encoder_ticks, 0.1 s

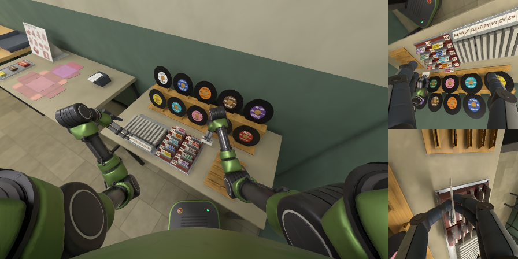R joints -11 16 95 -7 -96 -139, 533 -98 129, -31 27 -91, -80 44 41, 0, tips 0 -9 145, 12 7 147, -12 7 147. L joints 31 16 126 18 -104 -155, 502 362 315, 16 -42 -89, 82 56 -12, 126, tips 0 75 145, 12 -74 147, -12 -74 147. Torso joints 726. Base. Camera 105 0 878, 56 -1 -83, -2 -100 0
1920,2228,3129,1966,960,465,0,0,-9,145,12,7,147,-12,7,147,2399,2230,3485,2252,862,286,126,0,75,145,12,-74,147,-12,-74,147,726,0,0,2048

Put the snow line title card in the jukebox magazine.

1883,2314,3000,1968,990,510,0,0,-4,143,12,2,144,-12,3,145,2400,2229,3486,2252,862,286,126,0,75,145,12,-74,147,-12,-74,147,726,0,0,2048
